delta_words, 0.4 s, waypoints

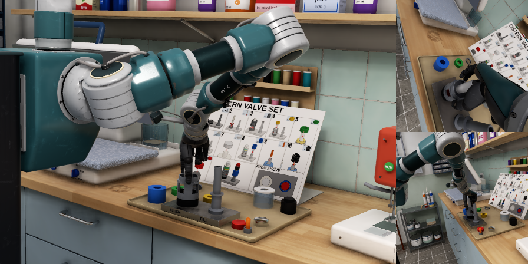R -11 364 1407, 2 100 0, -7 0 100, 63, tips 15 8 125, 24 86 126, 7 86 125, -10 40 66, -21 39 60. Base. Camera 469, 1 17 99, 100 -4 0

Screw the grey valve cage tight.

R right 1 up 2 away 2 ccw 10 tipleft 1 open 1t500500500i500500500m500500500r500500499l500500500 B500500500
